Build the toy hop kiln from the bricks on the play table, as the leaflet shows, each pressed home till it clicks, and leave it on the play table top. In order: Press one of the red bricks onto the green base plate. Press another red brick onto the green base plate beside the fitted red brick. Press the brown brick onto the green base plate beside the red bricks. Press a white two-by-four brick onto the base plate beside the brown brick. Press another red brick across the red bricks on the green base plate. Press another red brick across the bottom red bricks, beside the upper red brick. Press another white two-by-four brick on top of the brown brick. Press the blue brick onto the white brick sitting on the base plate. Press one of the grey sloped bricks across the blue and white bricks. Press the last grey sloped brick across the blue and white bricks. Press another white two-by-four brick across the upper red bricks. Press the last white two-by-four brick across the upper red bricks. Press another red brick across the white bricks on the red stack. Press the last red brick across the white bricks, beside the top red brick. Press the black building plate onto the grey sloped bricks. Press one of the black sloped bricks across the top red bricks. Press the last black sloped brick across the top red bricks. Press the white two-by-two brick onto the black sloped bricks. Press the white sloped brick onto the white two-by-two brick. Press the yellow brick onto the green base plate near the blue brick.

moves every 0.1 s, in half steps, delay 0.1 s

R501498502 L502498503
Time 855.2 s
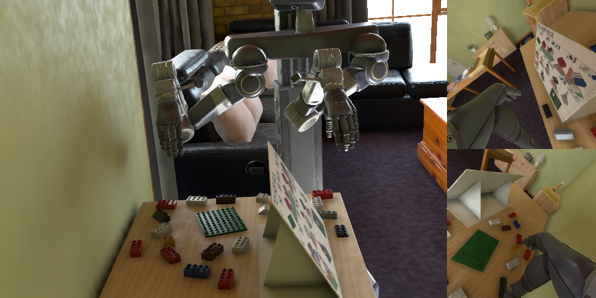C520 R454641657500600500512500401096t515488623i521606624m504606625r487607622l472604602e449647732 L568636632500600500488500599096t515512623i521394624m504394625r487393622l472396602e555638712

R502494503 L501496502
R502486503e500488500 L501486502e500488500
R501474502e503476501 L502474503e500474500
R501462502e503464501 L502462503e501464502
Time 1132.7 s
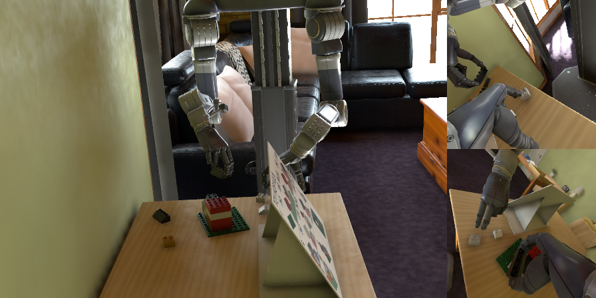C520 R484666668500600500550500414058t516510624i524583625m507583625r490541557l478542552e475643760 L534684669500600500590500456096t515512623i523398625m506394625r490460566l479461559e583643723

R498498464500570500500
R497500466498570499500
R495500465498568499500
R495498465500568500500
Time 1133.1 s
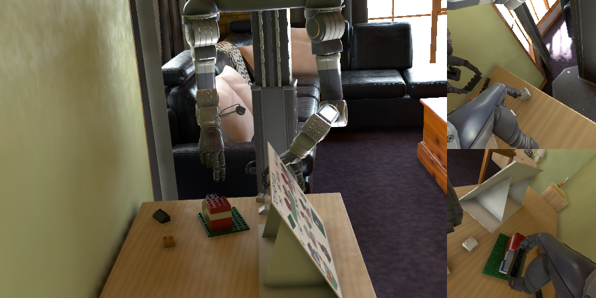C520 R483666660500600500499500400057t516510624i524583625m506583625r490543556l478542551e474643758 L534684669500600500590500456096t515512623i523398625m506394625r490460566l479461559e583643723

R497498463500570500500
R497500463499570502500
R495500465499570502500
R494498467500570500500e538492429
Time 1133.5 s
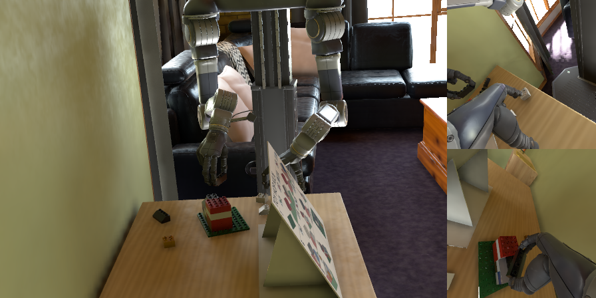C520 R482666651500600500449500414057t516510624i524583625m506583625r490543556l478542551e477643747 L534684669500600500590500456096t515512623i523398625m506394625r490460566l479461559e583643723

R494498467500568500500e545486426
R496498468500564500500
R496500470500558500500
R497504476500548500500
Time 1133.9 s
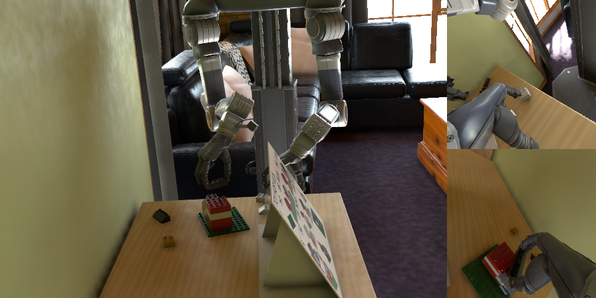C520 R481665643500600501413500450057t516510624i524583625m506583625r490543556l478542551e486641731 L534684669500600500590500456096t515512623i523398625m506394625r490460566l479461559e583643724

R497514483500538500500
R495526489499526502500
R497528493497514500500
R500522497498506499500
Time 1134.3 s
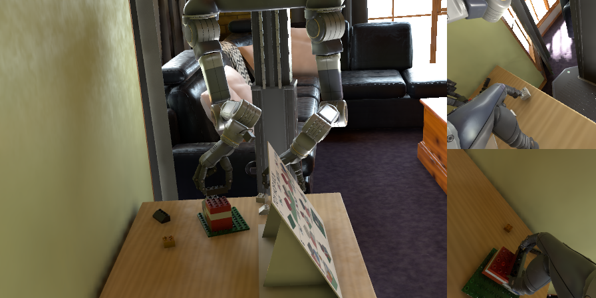C520 R480670640499600501404500474057t516510624i524583625m506583625r490543556l478542551e491637722 L534684669500600500590500456096t515512623i523397625m506394625r490460566l479461559e583643724

R500512500
hold
R500500503500500500500
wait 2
R499498502
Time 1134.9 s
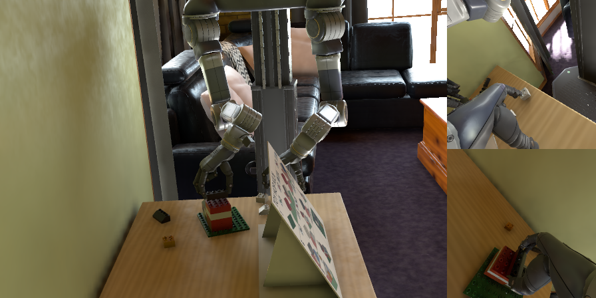C520 R480672639500600500403500475057t516510624i524583625m506583625r490543556l478542551e491637722 L534684669500600500590500456096t515512623i523397625m506394625r490460566l479461559e583643724

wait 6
Rt501535492
hold
hold
hold
hold
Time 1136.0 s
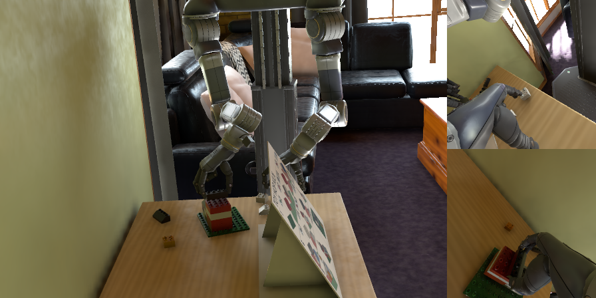C520 R480672639500600500403500475057t515510624i524582625m506583625r490543556l478542551e491637722 L534684669500600500590500456096t515512623i523397625m506394625r490460566l479461559e583643724

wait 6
R498506503
R497512505t503535492i498481497
R499510504
R500506503
hold
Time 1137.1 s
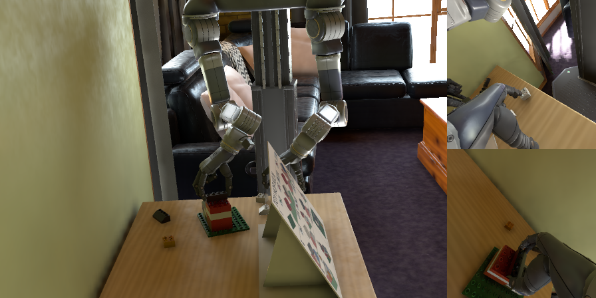C520 R480674640500600500403500475057t515510624i524582625m506583625r490543556l478542551e490637722 L534684669500600500590500456096t515512623i523396625m506394625r490460566l479461559e583643724

hold
hold
R502502501
hold
hold
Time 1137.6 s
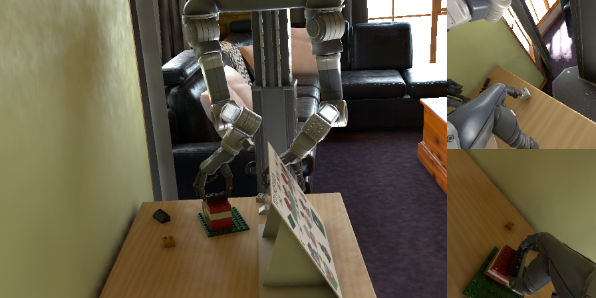C520 R480674640500600500403500475057t515510624i524582625m506583625r490543556l478542551e490637723 L534684669500600500590500456096t515512623i523396625m506394625r490460566l479461559e583643724

R499506502
R499512502
R500520503
R500528503
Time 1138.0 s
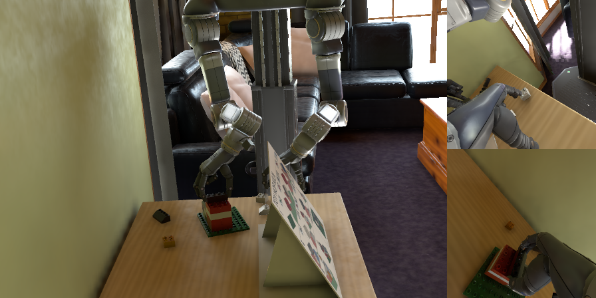C520 R480675639500600500403500475057t515510624i524582625m506582625r490543556l478542551e490637722 L534684669500600500590500456096t515512623i523396625m506394625r490460566l479461559e583643724

R499532504 L500500500
R499534504
hold
hold
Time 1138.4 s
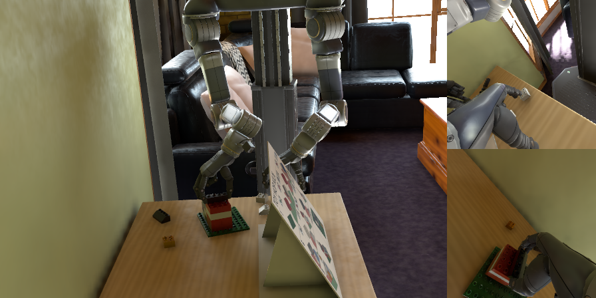C520 R480677639500600499403499475057t515509624i523582625m506582624r490543556l478542551e490637723 L534684670500600500590500456096t515512623i523396625m506394625r490460566l479461559e583643723

hold
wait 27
R499518504t502528496i499487499m500487498 Lt500490502i500504501m500504500
R499510504t501509500i500496500m500495500 L494500501t500482502i500512501m500512500
R500506503t500499500i500501500m500501500 L488500504t500483501m500512500
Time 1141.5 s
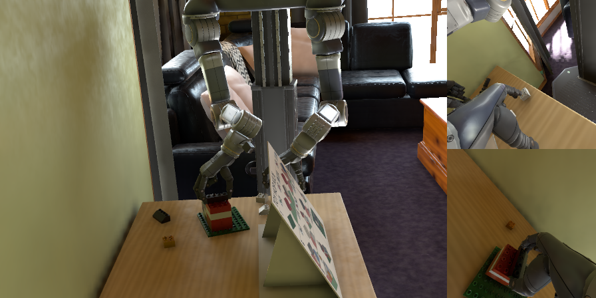C520 R480677639500600499403499475058t515509624i523582625m506582624r490543556l478542551e490637723 L534684670500600500590500456096t515510623i523398625m506395625r490460566l479461559e583643723

R502502504t500498500i500502500m500502500 L481500509t499488500i500506499m500512500
R502498504t500497500i500503500m500503500 L477500515t499487500i500507499m500512500
R501494506t500497500i500504500m500503500 L472498519t500492500i500509499m500512500
R499488504t500492500i500509500m500510500r500498504l501498504 L470498518t500494500i500510500m500512500
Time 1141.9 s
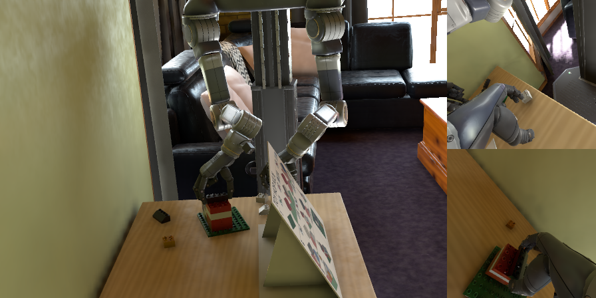C520 R480677639500600500403500475064t515506624i524585625m506585625r490543556l478542551e490637723 L531684671500600500590500456064t515490624i523410626m506412625r490460566l479461559e583643724

R499480502500502500500t500494500i500507500m500507500r500499504l500499503 L471500516t500497500m500505500
R492466497500504500500t500497500r500498507l501498506 L471502516i500505500m500504500
R482456495500510500500t500501500l500499503 L470502515t500501500i501500500m500501500
R456466486500526500500r500501503l500500503 L471504516t501493499i500504499m500505499r500500499l500500499
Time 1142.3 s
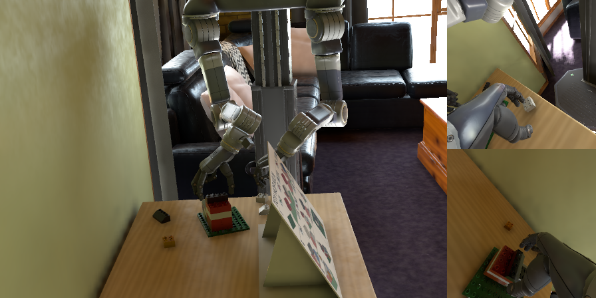C520 R480673640500600500403500476078t515500624i524592625m506593625r490542560l478540554e491637722 L525684674500600500590500456048t515484625i523420626m506421625r490460566l479461559e583643724

R429482479500540500500r500500502l500500502 L471504516t500499500i500503500m500501500r500500501l500500501
R406498480500556500500r500500502 L475506514t500493499i500504499m500503499r500500499l500500499
R394510487500566500500l501500501 L480508511t500503500i500501500m500499500r500500501l500500501
R398528509500570500500l501500501 L490508507i500499500
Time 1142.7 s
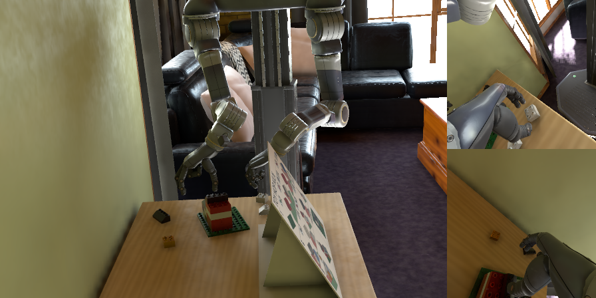C520 R465668635500600500400500506077t515501624i524593625m506593625r490541565l478539558e490631711 L518685677500600500590500456040t515480624i523424625m506425625r490460566l479461559e583643724

R409546536499572502500r500499501 L494506505
R421560564499572502500 L498506503
R433568585499568502500 L500508503
R448564588500560500500 L500508503
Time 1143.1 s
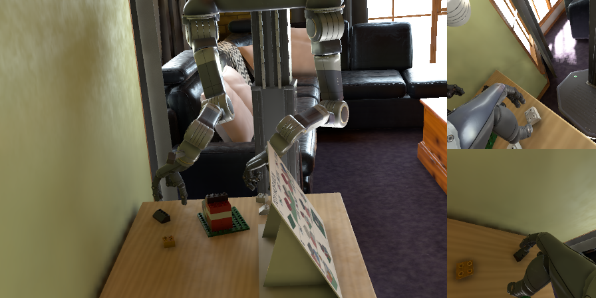C520 R444677642500600500418500558077t515501624i524593625m506593625r490540566l479539559e484627703 L516687678500600500590500456044t515483624i523423625m506424625r490460566l478461560e583643724

R462550578500548500500 L500508503
R478530553499530502500 L502506501
R490514527500514500500 L502504501
R498504510500506500500
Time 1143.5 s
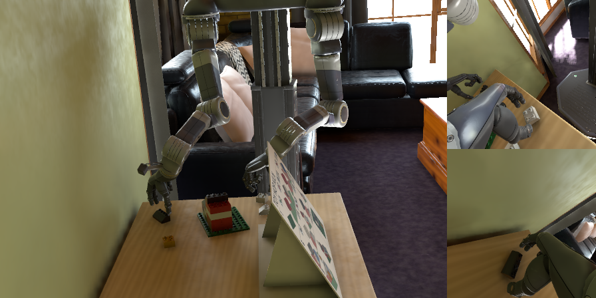C520 R435688658500600500444500583077t515501624i524593625m506593625r490540566l479539559e481630707 L516689678500600500590500456044t515483624i523423625m506424625r490460566l478461560e583643724

hold
hold
hold
hold
R502502501
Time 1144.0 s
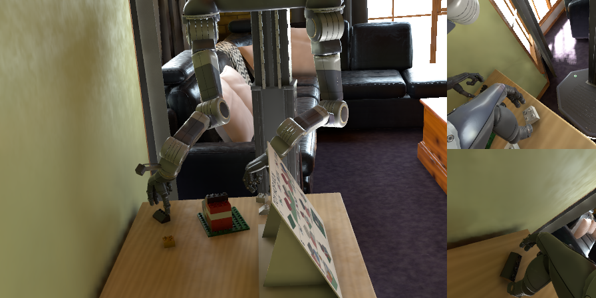C520 R435689659500600500446500584077t515501624i524593625m506593625r490540566l479539559e481630707 L516689678500600500590500456044t515483624i523423625m506424625r490460566l478461560e583643724

R502506501500498500500
R500512500
R501520498
R501524498
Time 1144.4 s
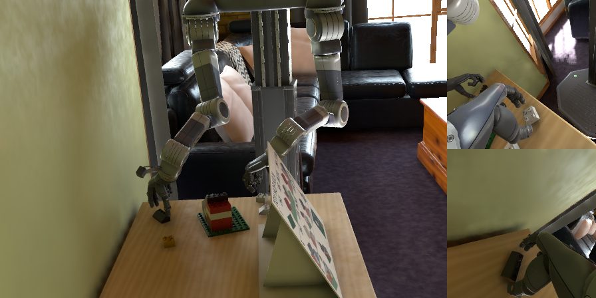C520 R435691659500600500446500584077t515501624i524593625m506593625r490540566l479539559e481630707 L516689678500600500590500456044t515483624i523423625m506424625r490460566l478461560e583643724

R502522501t500506500i500494500m500495500
R500514503500498500500
R500506503t500506500i500494500m500495500
R500502503500500500500t500506500i500494500m500495500
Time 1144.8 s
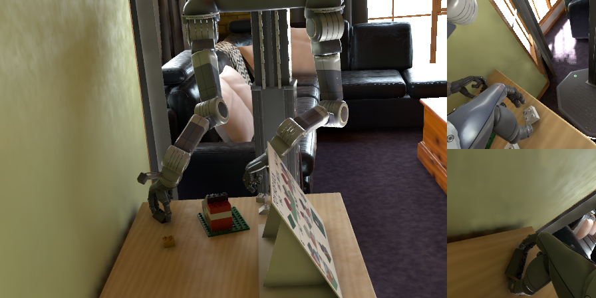C520 R435696658500600500445500584067t515506624i524587625m506588625r490540566l479539559e480630707 L516689678500600500590500456044t515483624i523423625m506424625r490460566l478461560e583643724

Rt500505500i500494500m500495500
Rt500501500i500499500m500495500
Rt501506500i500497500m500498500
Rt501520499i499491500m500493500r500501498l500500498
Rt502533495i499484499m500487498r500500497
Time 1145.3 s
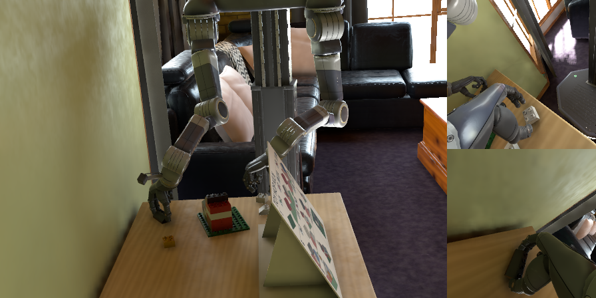C520 R435696659500600500445500584060t515509624i524584625m506584625r490540566l479539559e480630706 L516689678500600500590500456044t515483624i523423625m506424625r490460566l478461560e583643724

Rt502536493i499482498m500484497r500500497l501500497
Rt503536492i499480497m500482496r500500497
R501494498r500500497l501501498
R504484491500498500500r500500497l500500498
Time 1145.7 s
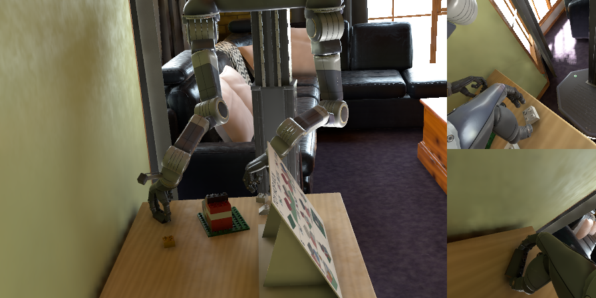C520 R435696659500600500445500584058t515511625i524583625m507584625r490540562l479539556e480630706 L516689678500600500590500456044t515483624i523423625m506424625r490460566l478461560e583643724

R511462474500492500500r500500497l500500498
R518438457500478500500
R524420441500450500500r500501497l500501498
R532412434500424500500
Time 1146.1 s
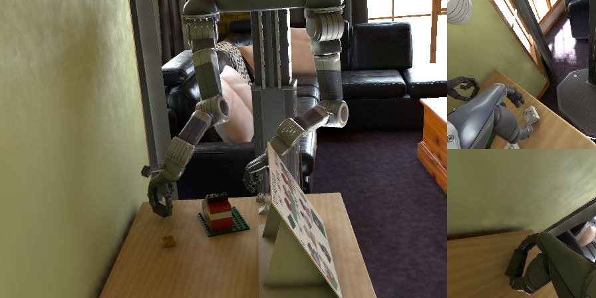C520 R438686651500600500434500576058t515511625i524583625m507584625r490540559l479540553e481628704 L516689678500600500590500456044t515483624i523423625m506424625r490460566l478461560e583643724

R537412438500410500500e524512522
R540418443500406500500r499501499l500501499
R545438451500406500500
R549460459500412500500
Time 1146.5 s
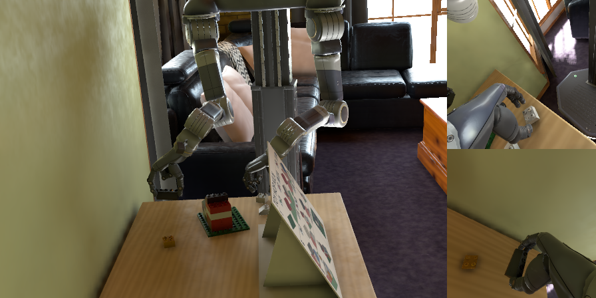C520 R446667637500600500401500517058t515511625i524583625m507584625r490541557l478541552e485630708 L516689678500600500590500456044t515483624i523423625m506424625r490460566l478461560e583643724

R554480469500436500500t504536492r500502499
R559492478500462500500
R564498489500484500500
R568498497
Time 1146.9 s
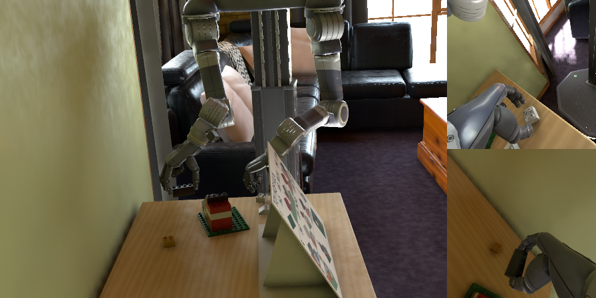C520 R459663630500600501403500475058t515511625i524583625m507583625r490543556l478541551e486633713 L516689678500600500590500456044t515483624i523423625m506424625r490460566l478461560e583643724

R569500502
R569500510498500499500
R562500512
R552502512
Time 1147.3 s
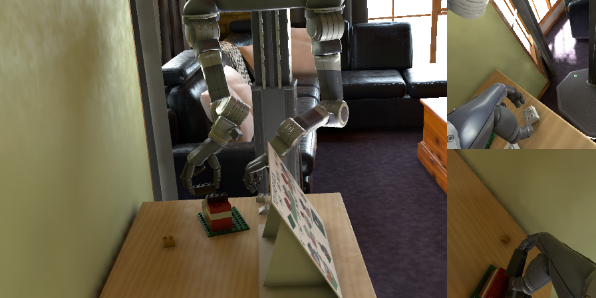C520 R474664631500600500403500475058t515511625i524583625m507583625r490543556l478541551e490633714 L516689678500600500590500456044t515483624i523423625m506424625r490460566l478461560e583643724

R537512509
R527520507
R515522506
R505516503
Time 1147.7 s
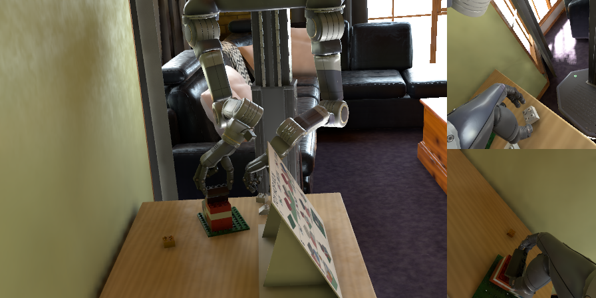C520 R482667632500600500403500475058t515511625i524583625m507583625r490543556l478541551e493633715 L516689678500600500590500456044t515483624i523423625m506424625r490460566l478461560e583643724

hold
hold
R500500503
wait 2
R499498502
